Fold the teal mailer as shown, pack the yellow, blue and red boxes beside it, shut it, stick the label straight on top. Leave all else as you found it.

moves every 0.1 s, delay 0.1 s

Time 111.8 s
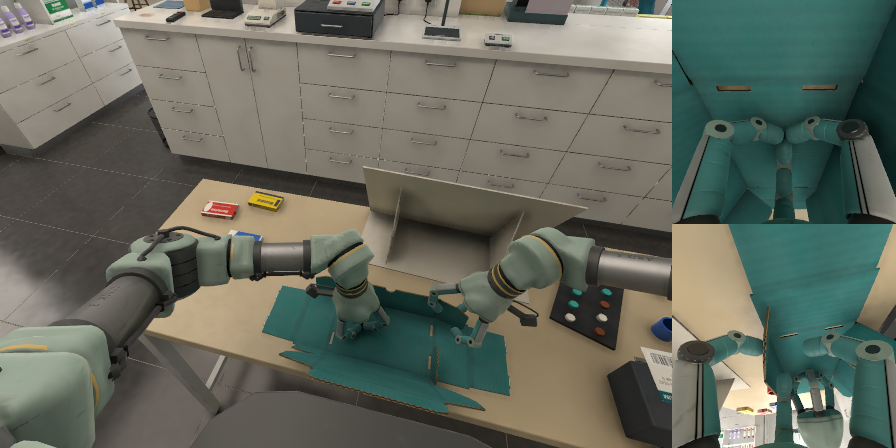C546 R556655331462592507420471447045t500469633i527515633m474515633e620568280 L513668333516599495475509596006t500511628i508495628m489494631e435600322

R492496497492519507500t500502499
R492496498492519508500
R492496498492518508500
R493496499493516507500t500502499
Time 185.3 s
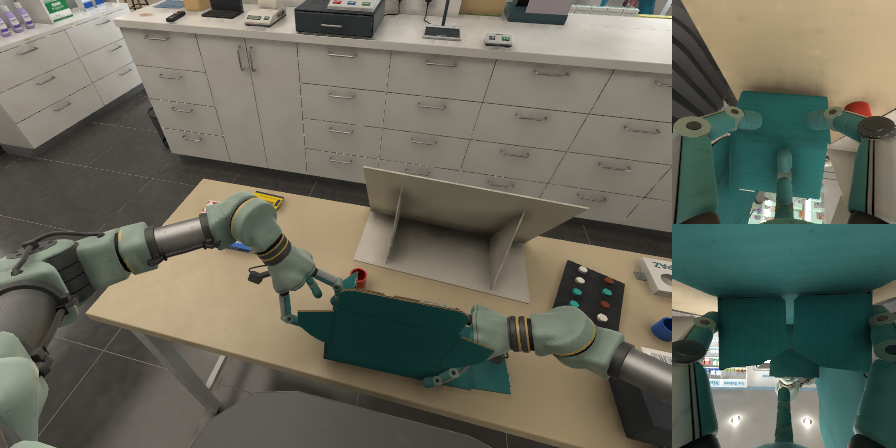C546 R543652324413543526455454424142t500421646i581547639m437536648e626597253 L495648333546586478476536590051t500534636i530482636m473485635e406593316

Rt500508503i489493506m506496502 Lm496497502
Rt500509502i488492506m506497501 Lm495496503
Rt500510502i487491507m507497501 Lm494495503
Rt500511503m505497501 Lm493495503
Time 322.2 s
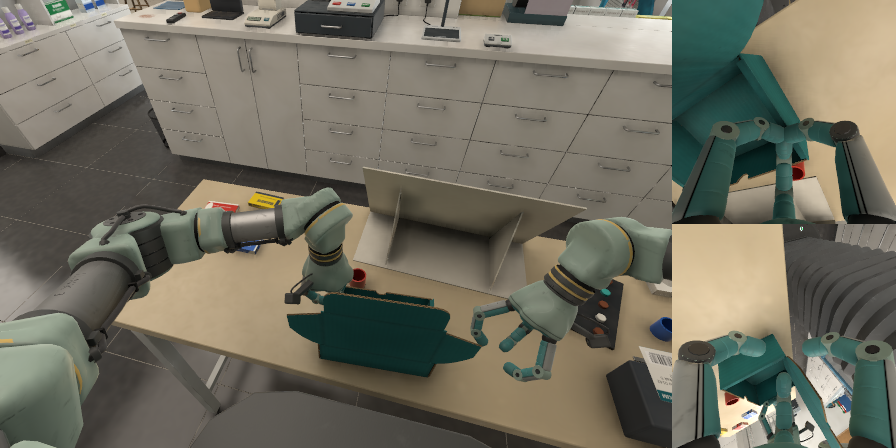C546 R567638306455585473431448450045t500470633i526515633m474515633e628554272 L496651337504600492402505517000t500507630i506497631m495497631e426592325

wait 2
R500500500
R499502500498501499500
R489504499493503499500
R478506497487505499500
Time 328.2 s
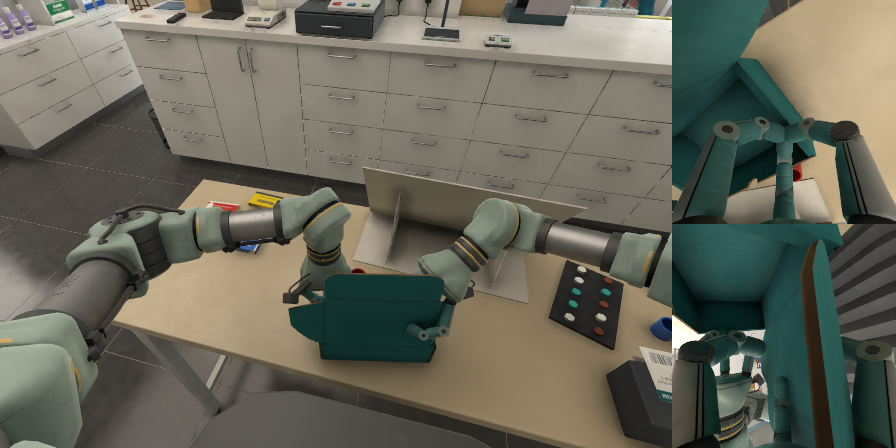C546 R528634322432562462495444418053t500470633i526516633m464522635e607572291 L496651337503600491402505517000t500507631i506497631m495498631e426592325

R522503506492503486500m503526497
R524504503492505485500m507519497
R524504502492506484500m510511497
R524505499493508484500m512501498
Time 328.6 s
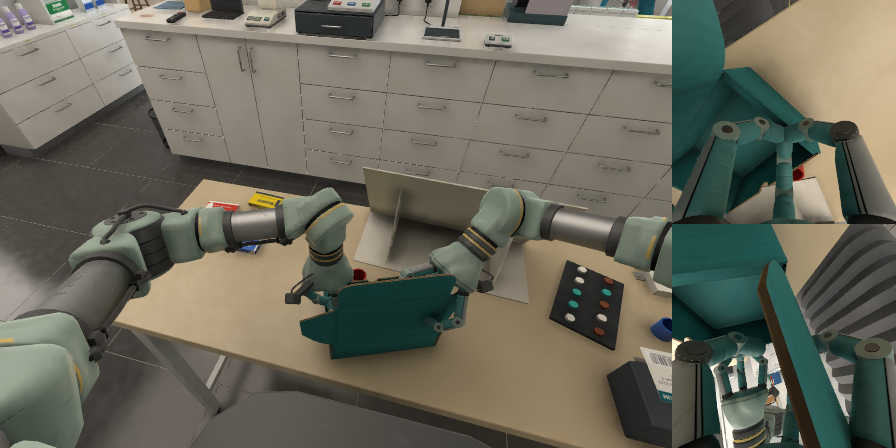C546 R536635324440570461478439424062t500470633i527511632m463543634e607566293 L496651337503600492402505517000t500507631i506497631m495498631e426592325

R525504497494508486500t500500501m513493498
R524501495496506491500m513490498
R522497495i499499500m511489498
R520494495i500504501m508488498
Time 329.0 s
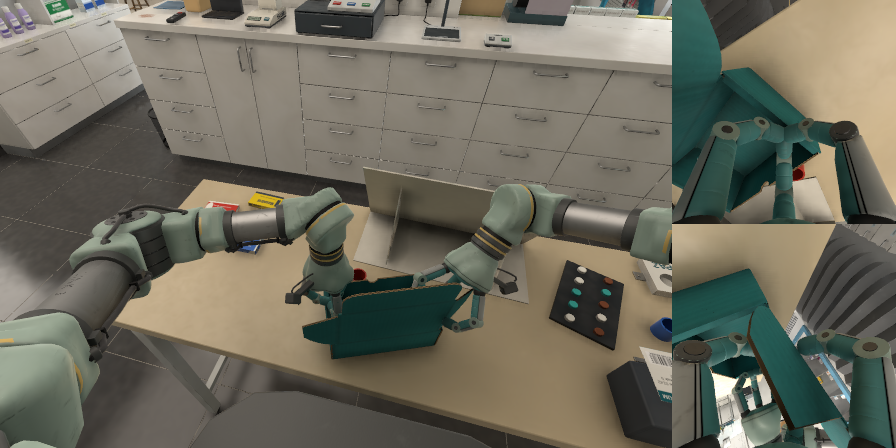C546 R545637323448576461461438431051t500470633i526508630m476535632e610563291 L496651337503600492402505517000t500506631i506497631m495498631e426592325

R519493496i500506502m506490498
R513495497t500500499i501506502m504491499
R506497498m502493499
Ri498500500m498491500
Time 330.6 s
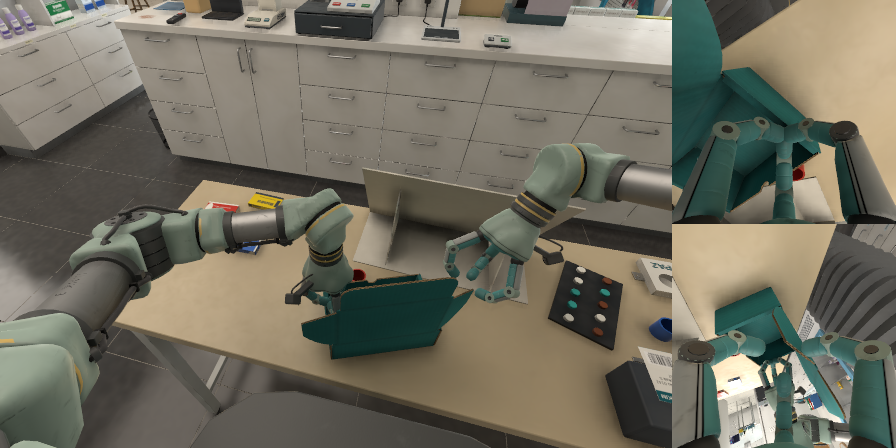C546 R555623336455586477445453431044t500469633i526515633m474515633e610550291 L496652337503600492402505517000t500507631i506497631m495498631e426592325

R460524537508509491500
R461531533508508491500
R463536530508508492500
R467542526509509491500
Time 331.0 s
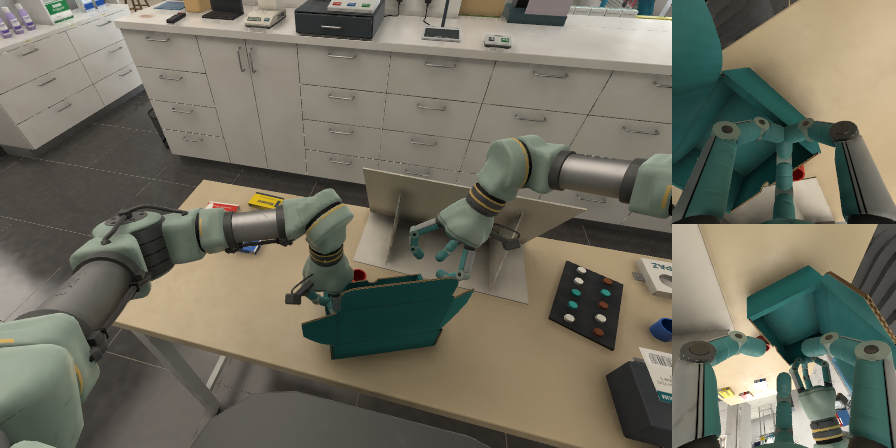C546 R543632349463592490433466434044t500470633i526515633m474515633e597554300 L496652337503600492402505517000t500507631i506497631m495498631e426592325

R472546521509510491500
R481543514507508493500
R491537506
R498532501
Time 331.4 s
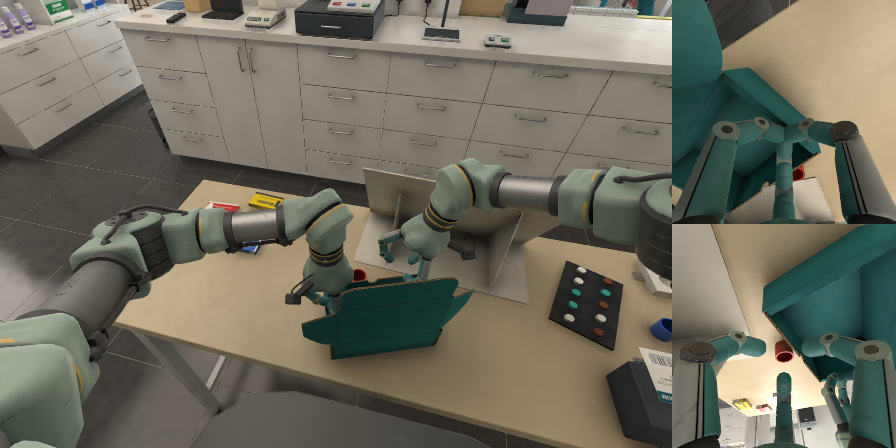C546 R534648357472596502424479439044t500470633i526515633m474515633e587562304 L497652337503600492402505517000t500506631i506497631m495498631e426592325

R501529498501500500500
R501521495
R501511490
R503503485500504500500
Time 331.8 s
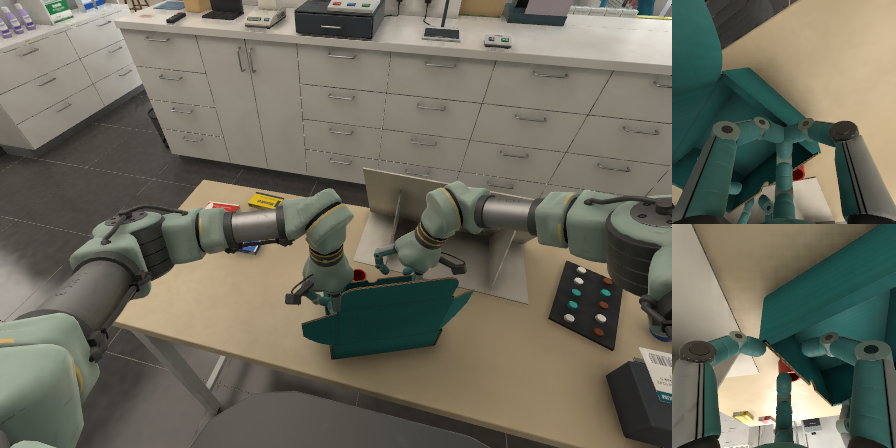C546 R534658356472596503424479439044t500470633i526515633m474515633e587568304 L496652337503600492402505517000t500507631i506497631m495498631e426592325

R505500480500508500500
R506499479500512500500
R506499479500513500500
R505499480500513500500
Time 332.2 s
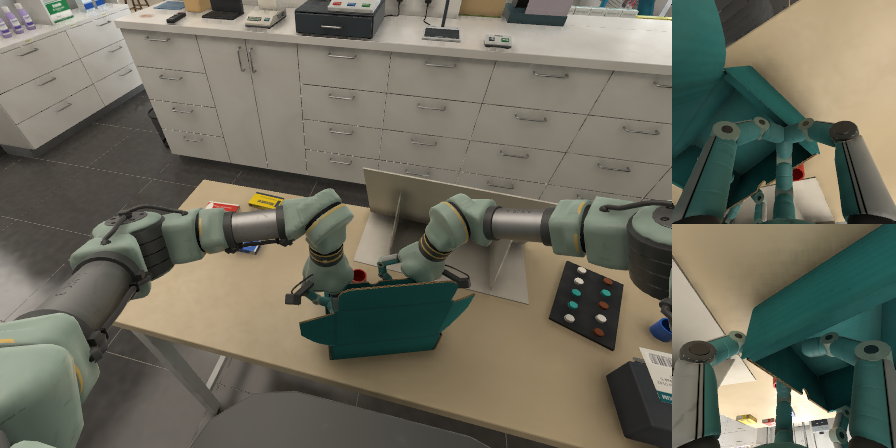C546 R535658350472596506418480447044t500470633i526515633m474515633e593565301 L496652337503600492402505517000t500507631i506497631m495498631e426592325

R505499480500513500500
R504499481500513500500t500500499e510491496
R503499480499513500500
R501499485499510500500
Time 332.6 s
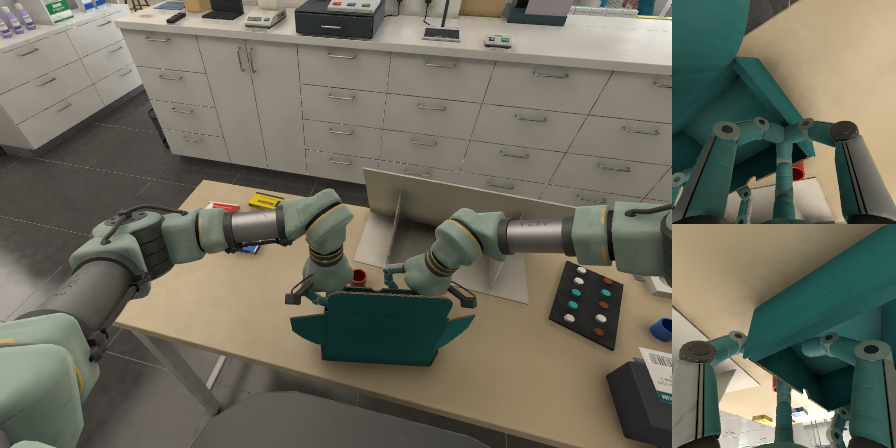C546 R537658343474596511410480461044t500470633i526515633m474515633e598562299 L496651337503600492402505517000t500507631i506497631m495498631e426592325

hold
R500497500
R501494505
R502487507
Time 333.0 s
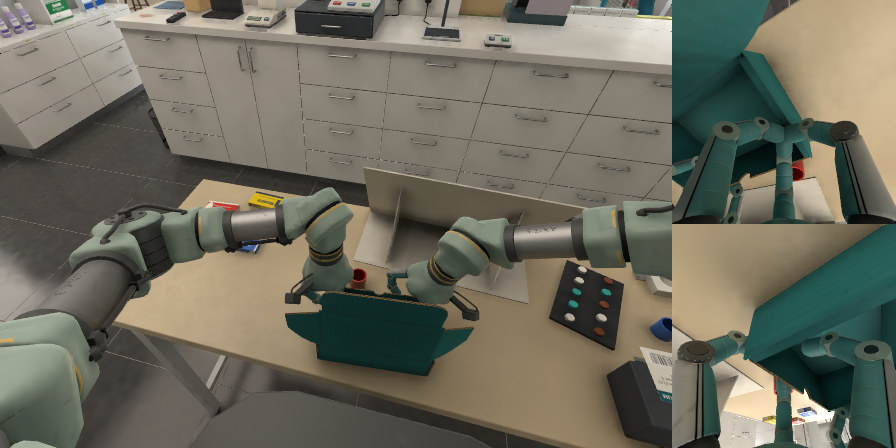C546 R537657341474596511408479467044t500469632i526515633m474515633e598560299 L496651337503600492402505517000t500507631i506497631m495498631e426592325

R501480507 Lt500486490
R501474505 Lt500487490m519510482
R500472502 Li482511483
R504477497499503504500 Lt500488490i483511483m519509482
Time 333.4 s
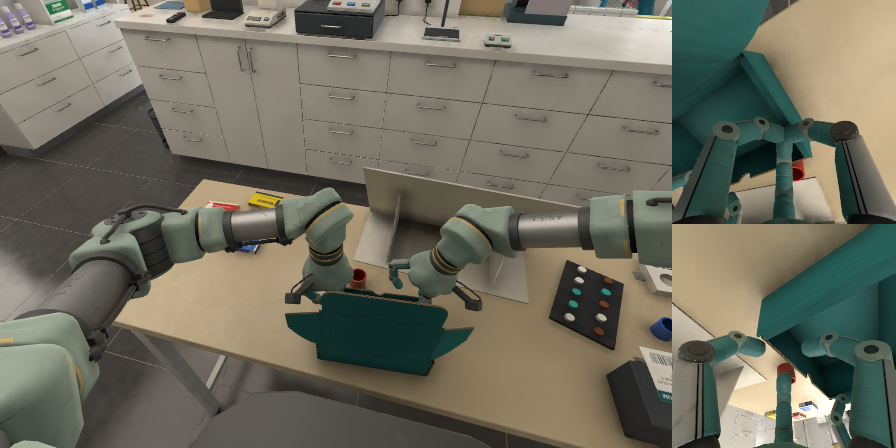C546 R538650343474596512408479467044t500470632i526515633m474515633e599555299 L496651337503600492402505517000t500507631i506497631m495498631e426592325

R509484491497507509500 Lm518509483
R513490486495510514500 Lt500489491i484511484m518508483
R515490483494511516500 Lt500489491
R516489482493511516500 Lm517507484
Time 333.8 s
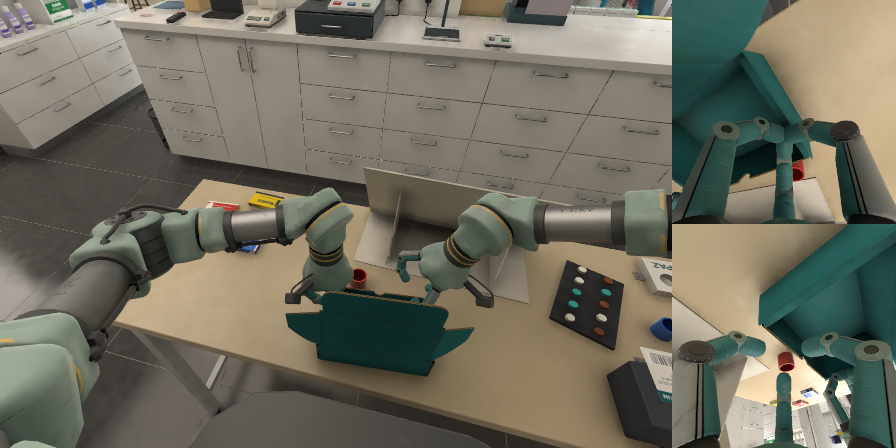C546 R541644340465593511408468476044t500470632i526515633m474515633e610556292 L496651337503600492402505517000t500507630i506497630m495498630e426592325

R516488482494512516500 Lt500490491i485510485m517506484
R514490482494511516500
R513492483494511516500 Lt500491492i486510486m517505485
R512498484493511516500 Li486510486m516505485
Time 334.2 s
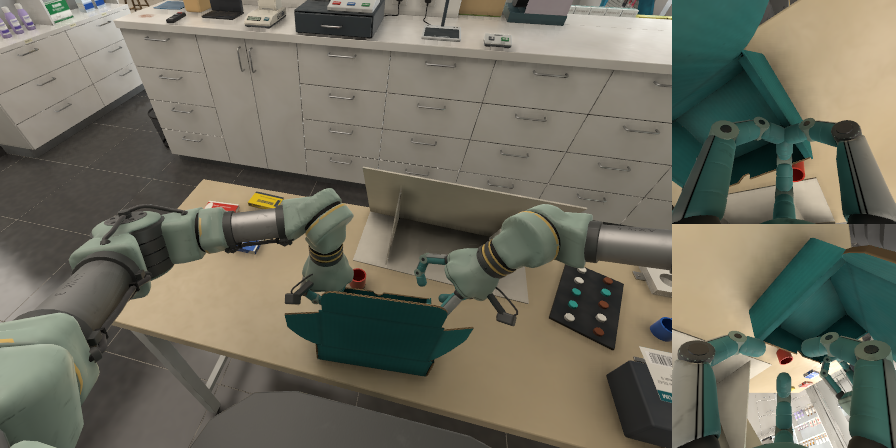C546 R546640334448585510414449492044t500470632i526515633m474515633e621561280 L496651337503600492402505517000t500507629i506497629m495498629e426592325

R511504486493511516500 Lt500491492i487510486
R509514488494511516500 Lt500492493m516504486
R508521491494511515500 Lt500492493
R505519494496509511500 Li488510487
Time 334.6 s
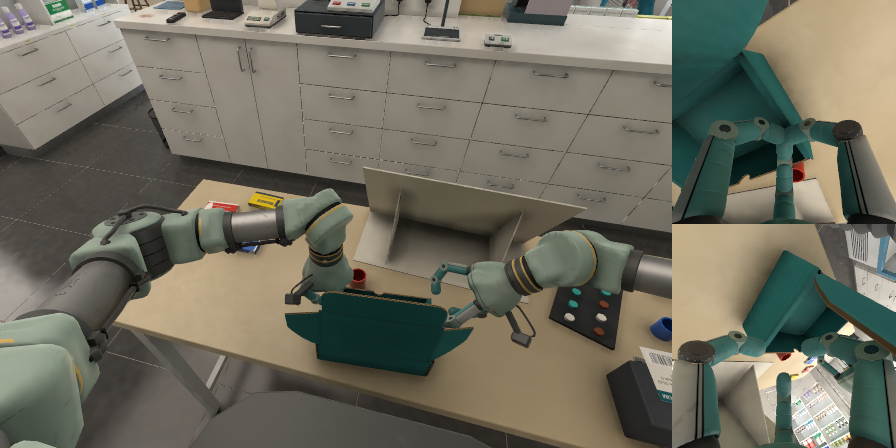C546 R549643329434574512426433508044t500470632i526515633m474515633e627571270 L496652337503600491402505517000t500508628i506497628m495498629e426592325

R502510497 Lm516503487
hold
Li489510488
hold
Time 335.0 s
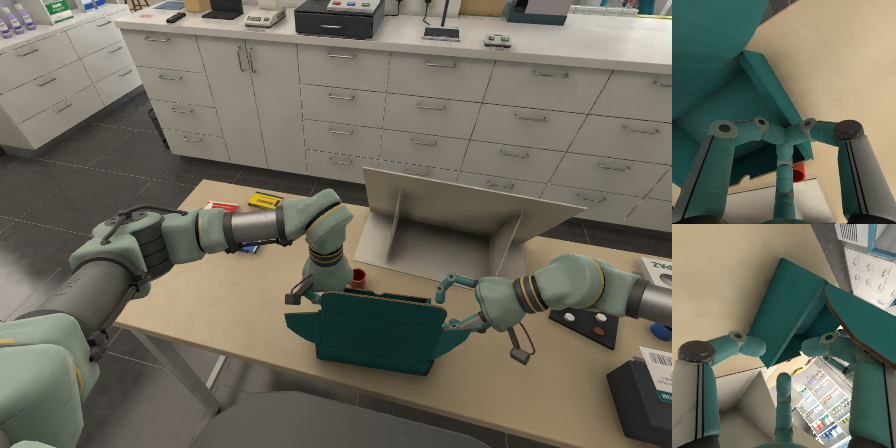C546 R550647328429569514432428514044t500470632i526515633m474515633e628575268 L496652337503600491402505517000t500508628i506497628m495498628e426592325

hold
hold
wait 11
R496505501500499500500 Lt500494495i490509488m515503488
R494511502500498500500 L497508498t500502499i499504495m505497495
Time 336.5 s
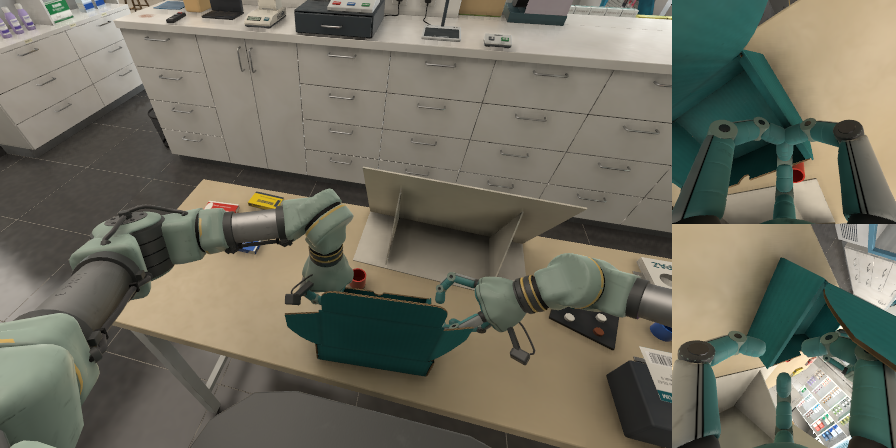C546 R550647328429570514432428514044t500470632i526515633m474515633e628575268 L496652337503600491402505517000t500508628i507497628m495498628e426592325

R492515503500497500500 L497503498t500518504i516494503m487487503
R492515504500497500500 L497496498t500525504i526488506m476480506
R494513502 L498485501t500527507i523487507m477484506
R496510500 L498478502499501499500t500519506i512492503m486493503
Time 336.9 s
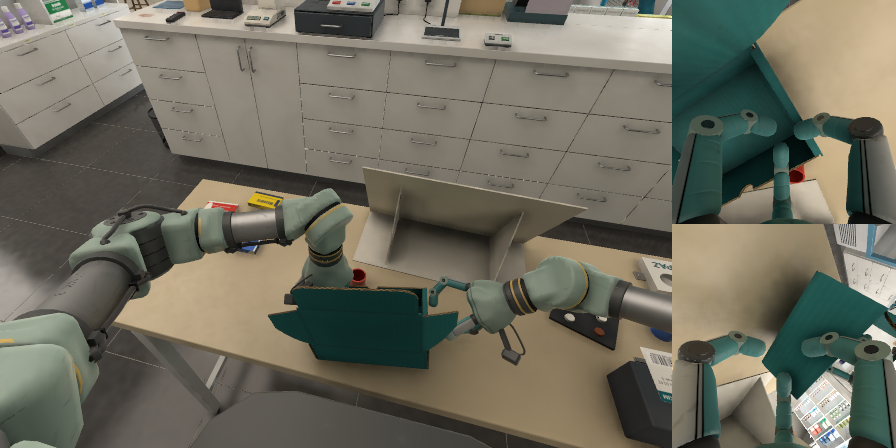C546 R548652329429569511432428511044t500470632i526515633m474515633e625579270 L496651336503600491402505517043t500530631i527488632m477482632e425591325

R499508498 L491476500497506495500t500506503i503496500m494499500
R499507498 L483480494495511490500t500498501i499499500m499502500
R499504498 L476484492493515487500t500495499
L474484493493517486500t500496499i498500500m501502500
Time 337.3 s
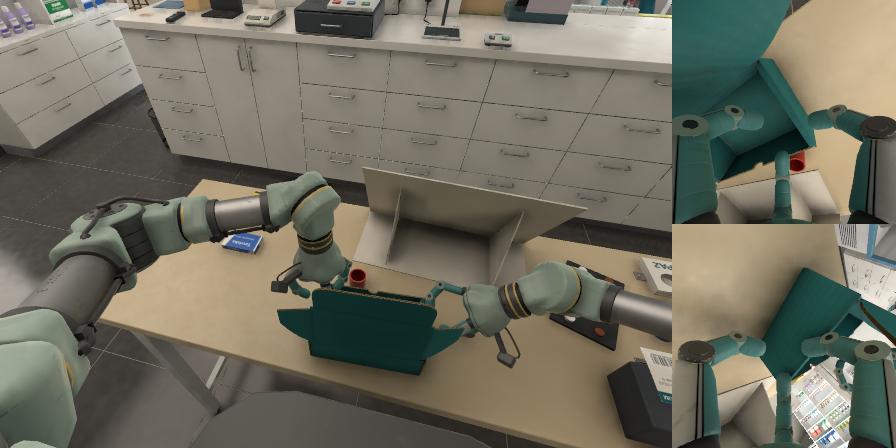C546 R548656329429569511432428511044t500470632i526515633m474515633e624581270 L491643335511598485405515528052t500535633i530485633m472482633e417588323

L474482496492517487500t500497499i498500500
L474482496492517487500m501501500
L475484494492517487500m501501500
L476487490493517486500t500499500i499500500
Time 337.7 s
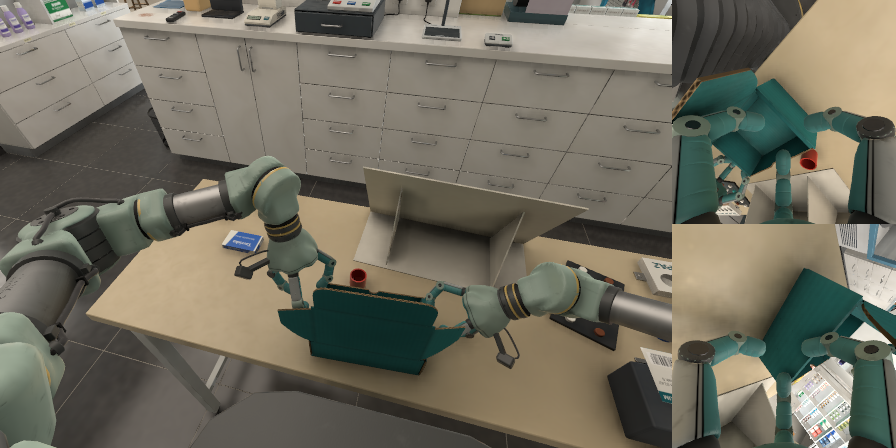C546 R548656329429569511432428511044t500470632i526515633m474515633e624581270 L483637334522593472417533545048t500532632i528485632m473483633e406585319

L477493484493517486500
L477498477492517487500i499500500
L479507468492517487500t500499500i499500500m501501500
L482513463493516488500
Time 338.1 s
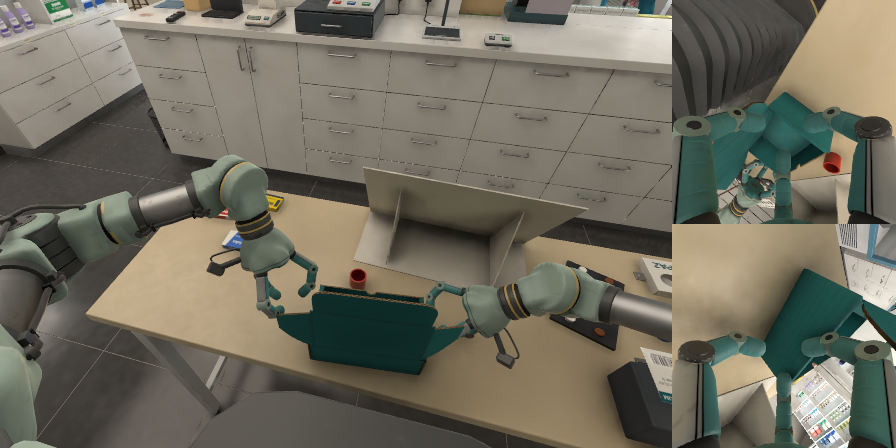C546 R548656329429569511431428511044t500470632i526515633m474515633e624581270 L475636326530586458435550557046t500531632i527485632m473484633e397585314

R500499499 L488512471495511491500
L496506484
L511500494
L524499497
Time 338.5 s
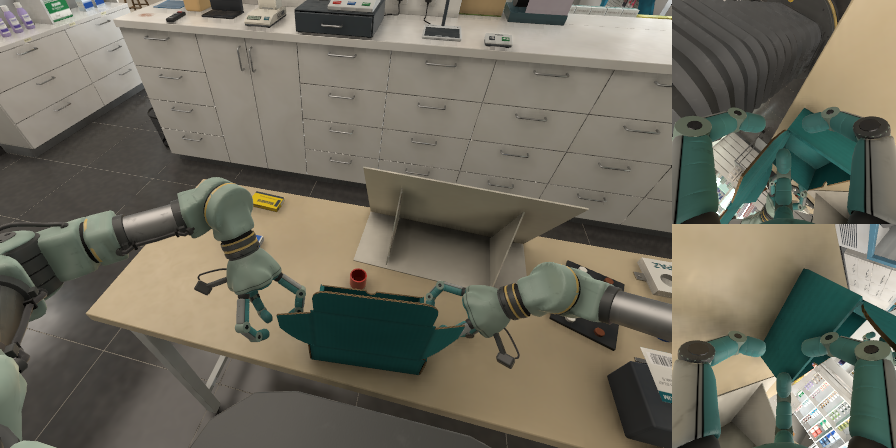C546 R548656329429570511431428511044t500470632i526515633m474515633e624581270 L473640319532581452445558560045t500530632i527485632m474485633e394588310

L533499497
L533499499500501500500
L526498509502506496500
L519496522503512491500
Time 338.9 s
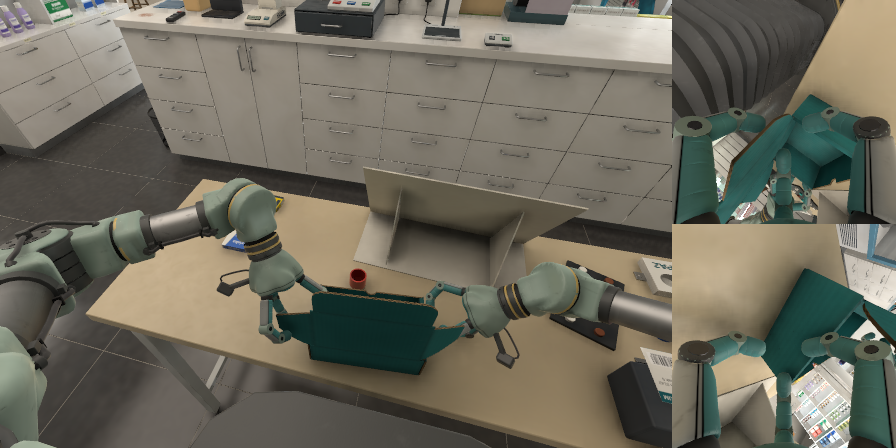C546 R548656329429569511432428511044t500470632i526515633m474515633e624581270 L484639319532581451447558562045t500530632i527485632m474485633e403590315

L516495527504516487500
L516495524503516487500
L512497514503511491500
hold
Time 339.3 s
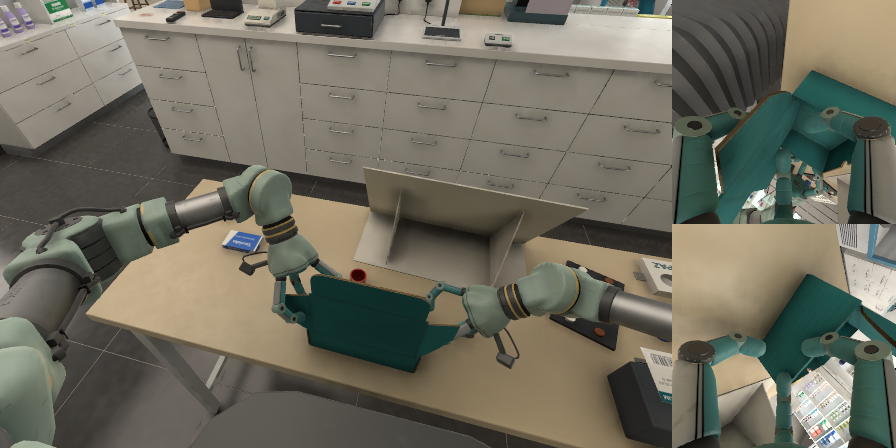C546 R548656329429569511431428511044t500470632i526515633m474515633e624581270 L490638328534578448468562572045t500530632i527485632m474485633e410589320

L501499500
hold
Li499500500
hold
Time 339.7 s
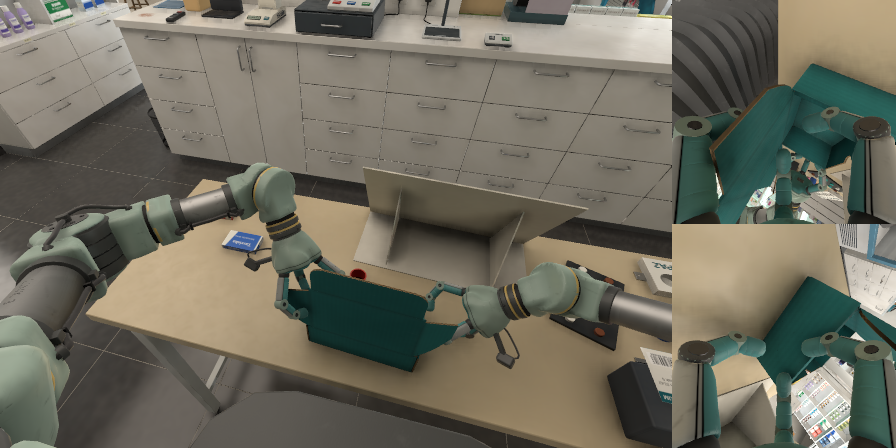C546 R548656329429569511431428511044t500470632i526515633m474515633e624581270 L490638328534578448469561573044t500530632i526485632m474485633e411589320

hold
hold
R500499498
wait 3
R503497498t500502501i496498500m504498500
R506496497t500510501i489494500m511494500
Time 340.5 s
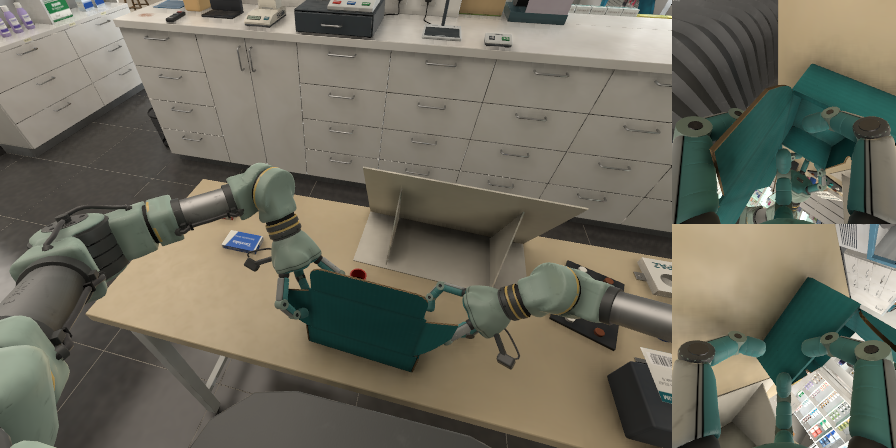C546 R548656328429569511431428511043t500470632i525514633m475515633e624581270 L490638328534578448469561573044t500530632i526485632m474485633e411589320

R509494496t500513500m511494500
R510493496500499499500t500511500i489494500m511494500
R514490496503494496500t500509499i495497499m505497499
R516487497506487492500t500507500i495497500m505497500
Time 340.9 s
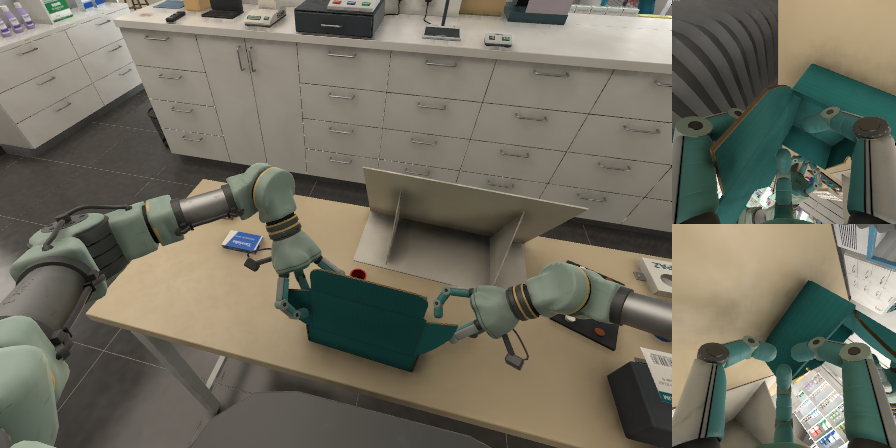C546 R552654327430570510430429510015t500484633i513508633m487508633e626579268 L490638328534578448469561573044t500530632i526485632m474485633e410589320

R511484502508483489500t500498499i497498498m503498498
R502482507509482488500t500502497i489494494m511494494
R489482513509482488500t500502499i497498498m503498498
R480483516508482487500t500508497i493496495m507496495
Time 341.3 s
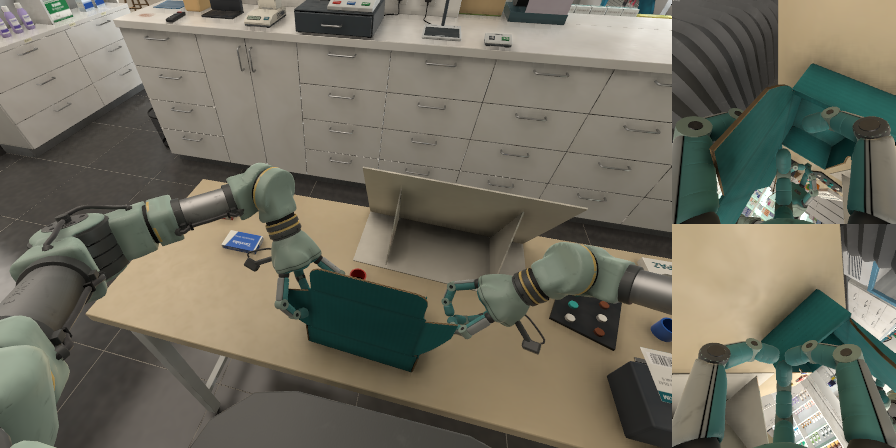C546 R554649329438579504422439486003t500487631i507503630m493504630e625572273 L490638328534578448469561573044t500530632i526485632m474485633e410589320

R472485518508482487500t500501502i502502503m498502503
R467487518509482488500t500501500i497499499m503499499
R462490514509482488500t500499502i502502502m498502502
R460493511509482488500e460480538
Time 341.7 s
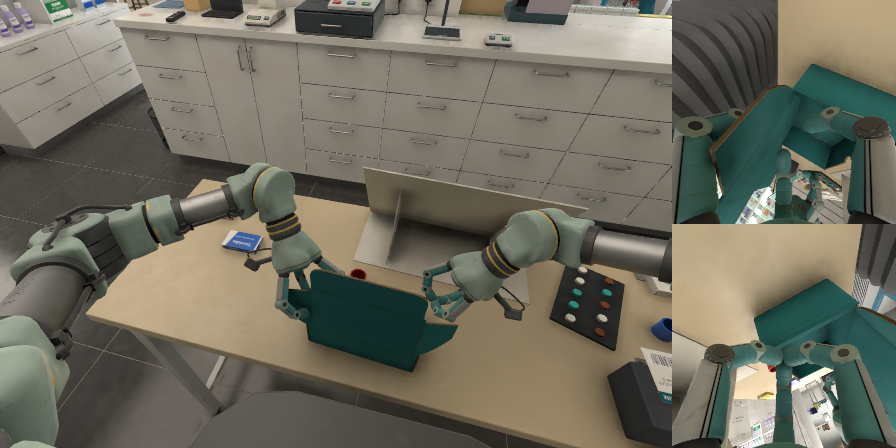C546 R544645336450587500419454463002t500490631i507504631m493504631e615565286 L490638328534578448469561573044t500530632i526485632m474485633e411589320

R459498503509482488500t500499501e460482534
R461503496509482488500
R464509485509483488500i501501501 Li501500500
R469516478508484489500
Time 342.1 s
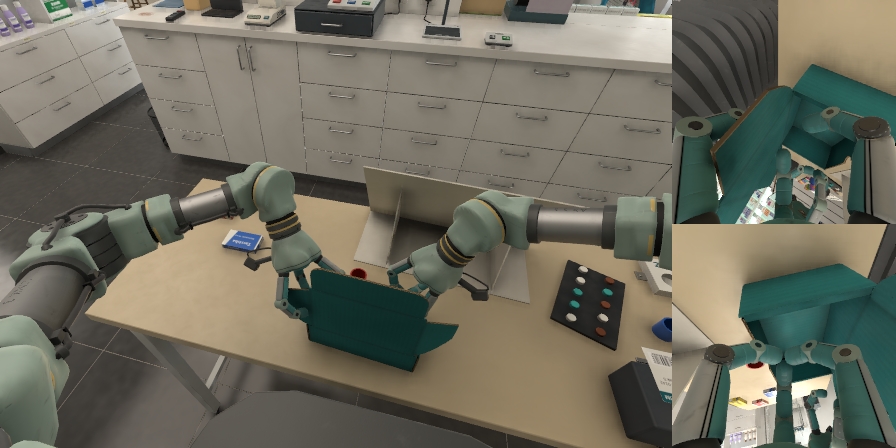C546 R530645335464593500425471441005t500489632i509505632m491506632e601558296 L490638328534578448469561573044t500530632i526485632m474485633e411589320

R480528481506489492500
R491537489 L499499499i499500500
R499542496 L492500500499498504500
R501540498 L483500502498496509500
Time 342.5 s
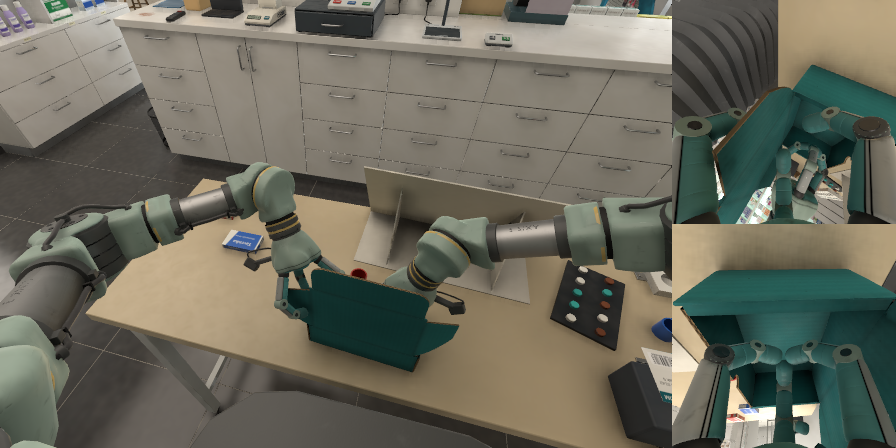C546 R525658331471596502429480432006t500489632i509506633m491506632e594563300 L489638328534579448468561572044t500530632i526485632m474485633e411589320

R502532499 L476501502497495513500
R501524498 L476501504498496512500
R500517498 L488500512499502505500i501500500
R500514498 L502498521501509497500
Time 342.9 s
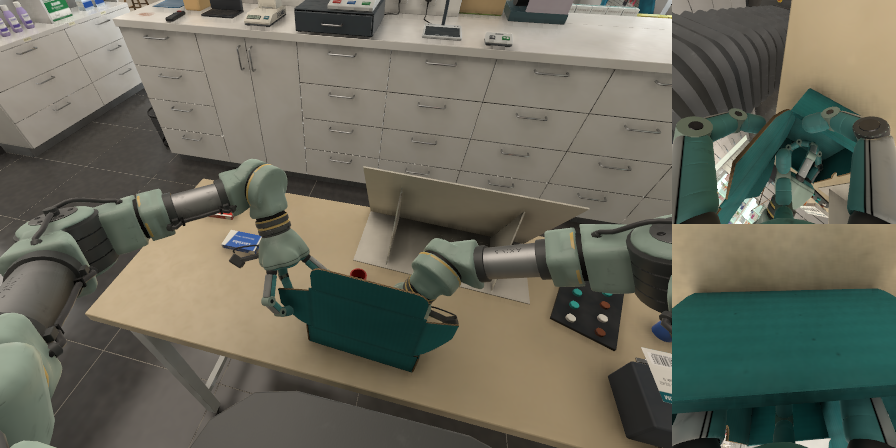C546 R525667331471596502429480433005t500490631i509506632m491506632e593571300 L481639330526581447457558569044t500530632i526485632m474485633e409585320

R500512498 L515496524501514490500
Rt500498504 L519497521501515489500
Rt500497504 L514498514501510492500i498501499
Rt500496505i503498503 L508498507501505496500
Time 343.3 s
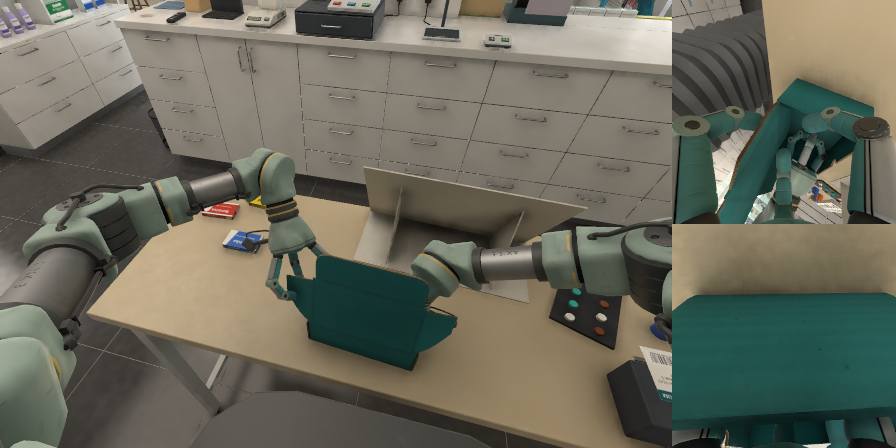C546 R526668333471596504429481433003t500492629i507507630m491506632e592571301 L486638339526579444476562575047t500530632i530484634m474485633e418583326

Rt500495506 Li495501499
Rt500494507i504497504 Li494501498
Rt500493507
Rt500492507i505497504 L502499500500500499500i493502498
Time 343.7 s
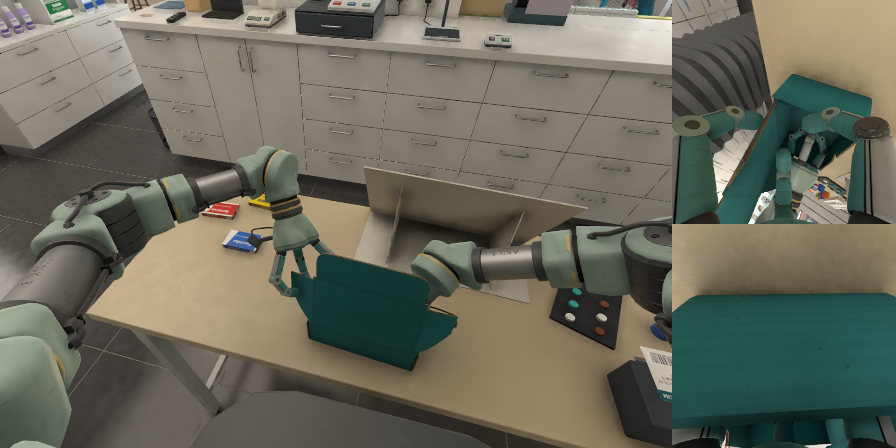C546 R526668333472596504429481433003t500492630i507507631m491506632e592571301 L487638339527579444478561576046t500530632i529484634m474485633e418583326

Rt500492507i505497504 L510498503501505496500i493502498
Rt500491508i506497505 L518497506501510492500
Rt500491508i506497505 L526496505502513489500i493501497
Rt500490508i507497505 L528496502501514488500
